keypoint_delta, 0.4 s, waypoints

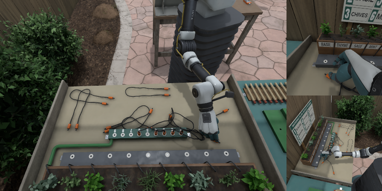R 311 677 228, 49 83 -25, -30 -11 -95, 15, tips 15 26 125, 15 68 126, 7 44 74, -10 40 66, -22 39 60. Base. Camera 758, -4 83 56, 100 4 0

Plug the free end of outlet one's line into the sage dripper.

R525536495507494487498502500t500500500i500501500m500500500r500500500l500500499 B500500500
